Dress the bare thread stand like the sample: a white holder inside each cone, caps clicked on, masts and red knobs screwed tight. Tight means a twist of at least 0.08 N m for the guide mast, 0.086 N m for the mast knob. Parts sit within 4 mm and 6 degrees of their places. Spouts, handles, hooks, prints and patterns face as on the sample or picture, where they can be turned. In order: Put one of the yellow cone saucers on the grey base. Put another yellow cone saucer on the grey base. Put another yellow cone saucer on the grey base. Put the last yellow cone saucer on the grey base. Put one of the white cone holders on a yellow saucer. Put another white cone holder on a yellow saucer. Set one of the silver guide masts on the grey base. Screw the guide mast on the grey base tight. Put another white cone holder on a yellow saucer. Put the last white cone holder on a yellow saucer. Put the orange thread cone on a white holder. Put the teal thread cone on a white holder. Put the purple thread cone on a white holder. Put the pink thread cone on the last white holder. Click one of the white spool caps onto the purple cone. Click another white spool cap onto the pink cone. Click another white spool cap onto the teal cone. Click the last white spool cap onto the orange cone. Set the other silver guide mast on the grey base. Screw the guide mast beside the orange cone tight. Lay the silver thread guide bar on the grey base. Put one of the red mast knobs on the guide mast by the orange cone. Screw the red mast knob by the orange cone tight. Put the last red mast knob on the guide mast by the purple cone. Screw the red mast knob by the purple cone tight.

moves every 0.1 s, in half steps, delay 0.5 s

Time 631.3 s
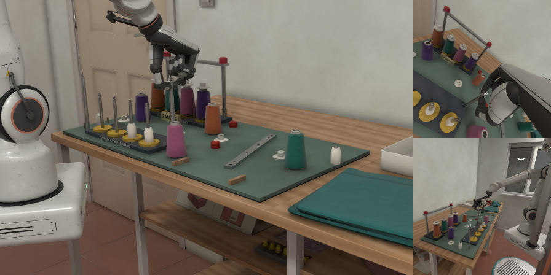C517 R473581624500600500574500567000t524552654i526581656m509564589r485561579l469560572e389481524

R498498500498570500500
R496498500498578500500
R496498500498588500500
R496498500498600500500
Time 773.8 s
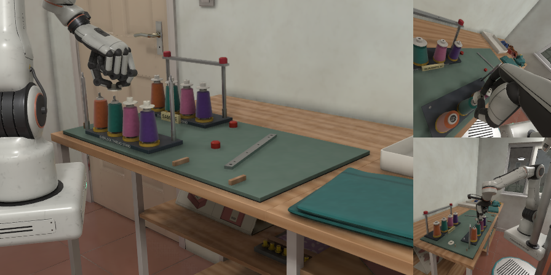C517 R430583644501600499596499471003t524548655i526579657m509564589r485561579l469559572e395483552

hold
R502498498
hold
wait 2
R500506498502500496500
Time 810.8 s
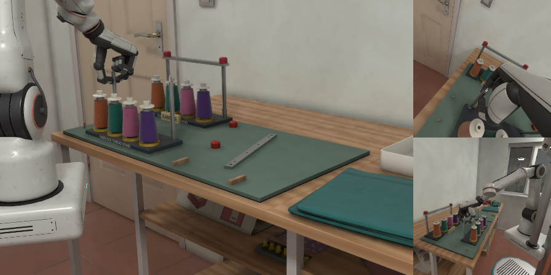C517 R426584675493599514578496562000t525553654i526581657m509565589r486561579l469560572e397482546

R492500499498590500500
R492500501498590500500
R494500501498590500500
R494500501498584502500
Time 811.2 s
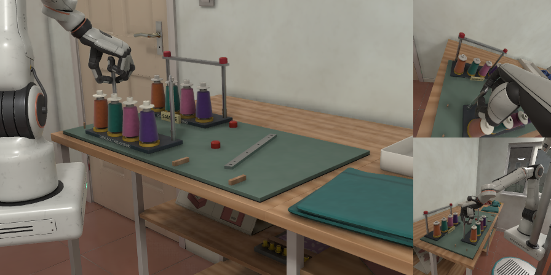C517 R425584674501599515598497518000t525552654i526580656m509565589r486561579l469560572e395485557

R496500504498576502500
R498500504498566502500t501506498i501494497
R500500504500552502500
R500502502500536500500
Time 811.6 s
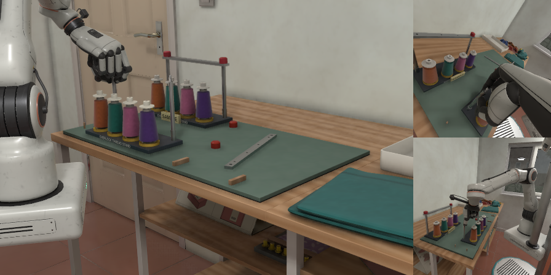C517 R424584674511599512588496453000t525552654i526580656m509565589r486561579l469560572e392494578

R502500500500520500500
R502500498500510502500
hold
hold
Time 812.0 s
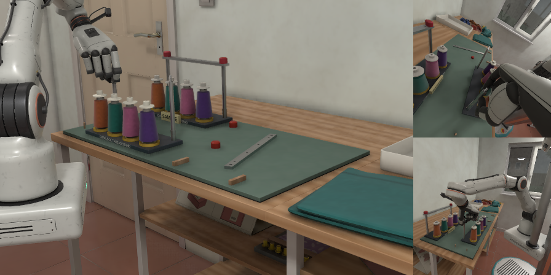C517 R423584675515599504549496413000t524552654i526579656m509565589r486561579l469560572e394509596

hold
R502502498t501503499i501496498
Rt500501500i500499500
R502500498500496500500t500499500i500501500
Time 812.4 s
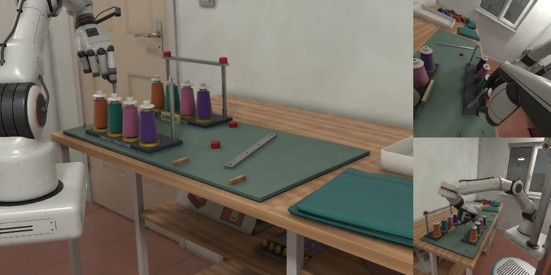C517 R423584675515599501532496405000t524553654i526579656m509565589r486561579l469560572e396514601

R502498496498488502500t500498500i500502500
R505496494497462506500t501497500i500502500
R507492495497438508500t501497500i500502500
R507486495497422510500t500497500i499503500
R506484497495412512500t500498500i500502500
R506484497493408511500t500499500i500501500m500500501r500500501l500500501
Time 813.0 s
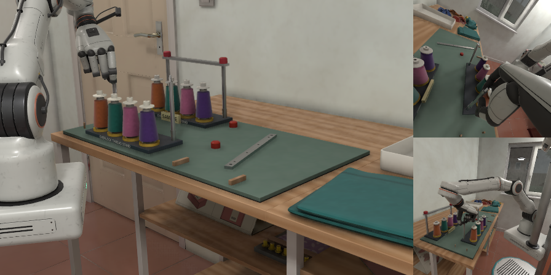C517 R423584675515599501534496406000t524552654i526580656m509565589r486561579l469560572e396514601

R504484498491406509500t500501500i500501500m500499507r500499502l500499502
R504488498494406503500m500499508r500497509l501497507
R504494498500408500500m499500508r500499506l501498505
R502496498502408500500m499499507r500499504l502497505
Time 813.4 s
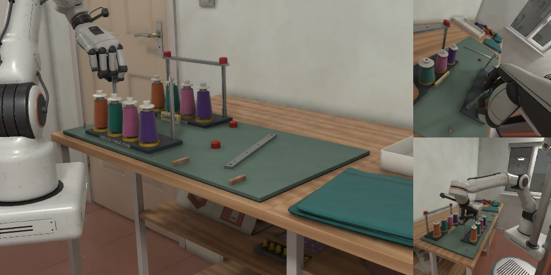C517 R424583675507600503574497433005t524548654i525583656m509565589r486561579l469560572e394504591

R502496500502408500500m500498506r500500503l501498504
R502496500504412500500m500499505
R502496500504416500500r500500503l500500503
R502496498504426500500m500500502r500500503l500500502
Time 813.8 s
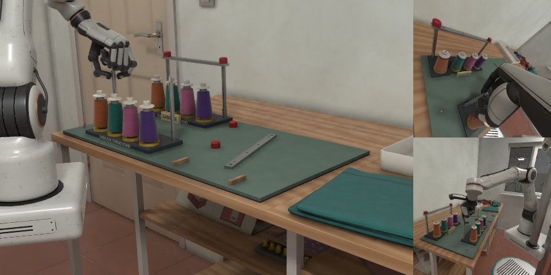C517 R425581675500600498600500496005t524548654i525585656m509563596r486558585l469557577e394492574

R502496500504440500500l500500502
R502496500504452502500m500500501r500499502l501500502
R502496500502454502500r500499502
R502496500502456500500
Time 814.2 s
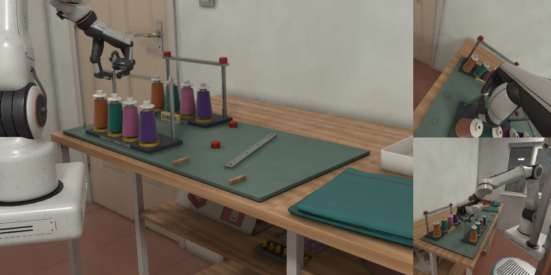C517 R426581675500600498580501559004t524548654i525585656m509562603r486558589l470555581e396484556

R502498500502458500500
R502498498502458502500m500500501
R502498500500458502500
R500498500500460502500
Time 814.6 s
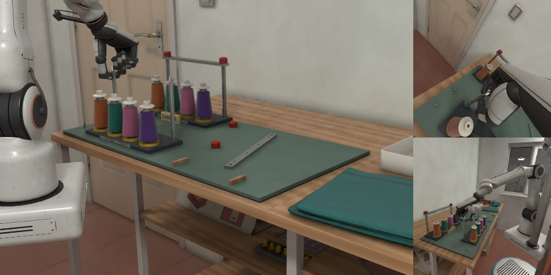C517 R426581676501600499547501588004t524548654i525585656m509561605r486558593l470555584e398482548

R500498500502458502500
R500498500502454502500
R500498502500452502500
R498498502500450502500
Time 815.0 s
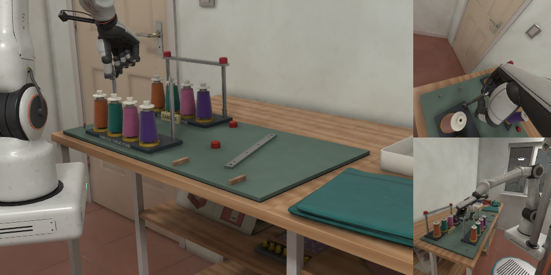C517 R426581676501600499517501599004t524548654i525585656m509561605r486557594l470555585e399482548

R498498500500442502500
R498498500500436502500
R498498502500428504500
R498498500498418504500
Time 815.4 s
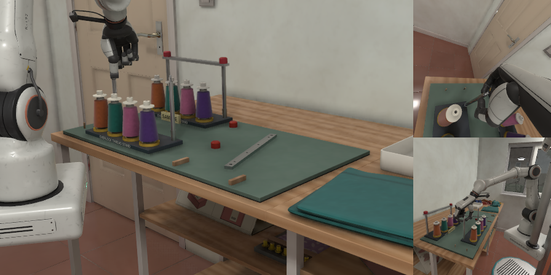C517 R426581676502600500484501599004t524548654i525585656m509561605r486557594l470555585e402483551

R496498500498408502500
R496500500498406502500
R496500498496414504500
R496500498496428504500
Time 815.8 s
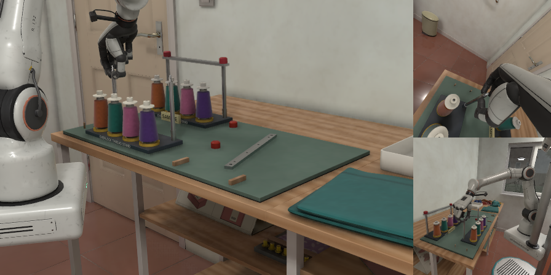C517 R425581677502600500443501582004t524548654i525585656m509561605r486557594l470555585e407486560

R496500498496444502500
R496500498496458500500
R496500498496472500500
R498498498496484500500
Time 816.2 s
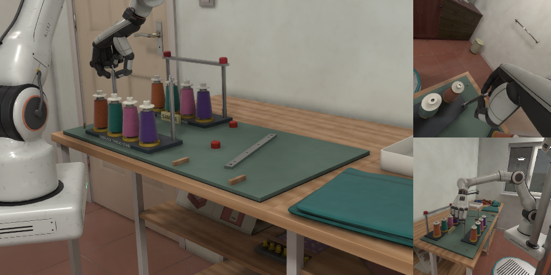C517 R425580677502600502404501529004t524548654i525585656m509561605r486557594l470555585e415495576

R498498498498492500500
hold
hold
hold
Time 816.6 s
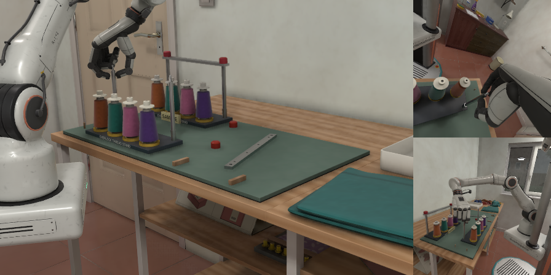C517 R424581677501600501400501490004t524548654i525585656m509561605r486557594l470555585e418505588

R500498498500502500500i500495500
R500498498500504500500
R498498498500508500500i500499500
R498498498500516500500t500504500i500499499m500500499r500500499l500501499
R502500498500542500500t501507498i501496497m500500496r500500496l500501497
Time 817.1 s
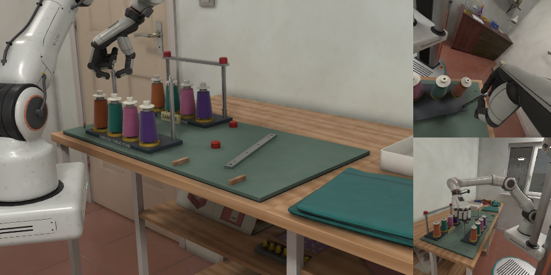C517 R424581677501600500401501485004t524548654i525585656m509561605r486557594l470555585e418508591

R502500496500570500500t501510496i501493496m500499495r500500496l501500496
R502498496502588500500t501508497m500500495r500500496l501501496
R502496496502592500500m500500495r500500496l501501496
R502496496504592500500i501495498m500500495r500500496l501501497
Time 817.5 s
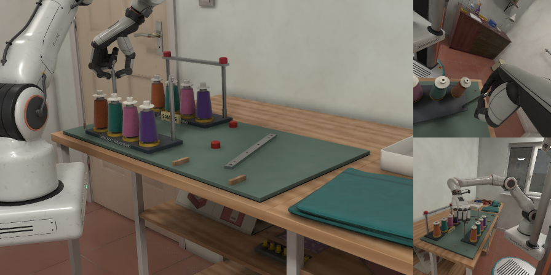C517 R424581677501600500401501490002t524548654i526582657m509561605r486557594l470555585e418507590

R503496494504588498500m500500496r500501496l500501497
R501496494504582496500m500500496r500501496l500501497
R501496494504572496500t503508497i501494498m500500496r499501496l500501497
R501496494504562498500m500501496r499501496l500501497
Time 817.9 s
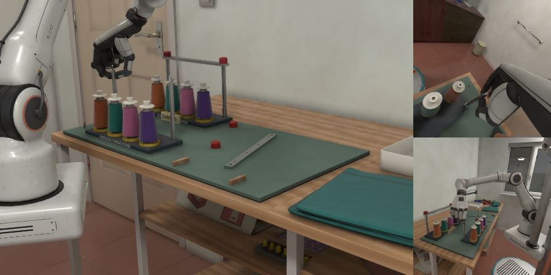C517 R425581677500600498409501541000t523551654i526580655m509561600r486557589l470556580e416498579

R498498496502556498500
R498498496502554496500i501493497m500502498r500502498l500501498
R498498496502550496500
R498498496500544498500
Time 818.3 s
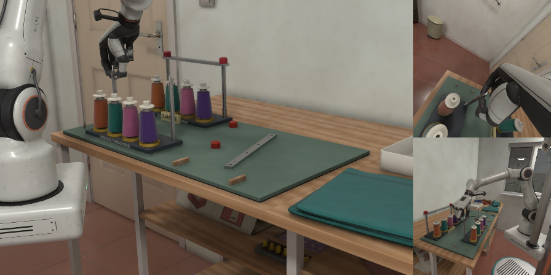C517 R426581677500600498451502587000t523552654i526580655m509561594r486558584l470558576e408487562

R498498496500540498500m500501499r499502499
R498498496500540496500
R498498496500540498500
R498498496500542498500
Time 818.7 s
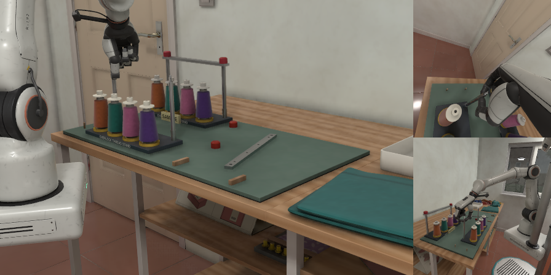C517 R426581676500600499491501600000t524552654i526580656m509563590r486560580l469559573e403484552

R498498496500542498500
R498498496498542498500
R498498496498544498500
R498498496498546496500
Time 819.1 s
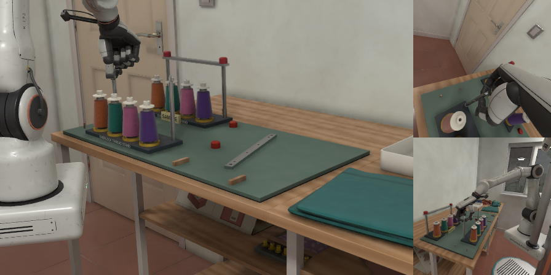C517 R426581676500600499522501597000t524552654i526580656m509564589r485561579l469559572e400483548

R498498496498558496500
R498498496498572498500
R496498496500582498500
R496498496498588498500
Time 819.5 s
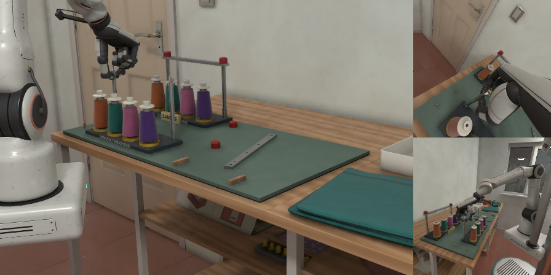C517 R426581675499600500552501586000t524552654i526580656m509564589r485561579l469559572e398482547

R496498498498592498500
R496498498496594498500
R496498498496594500500
R496500498498592500500
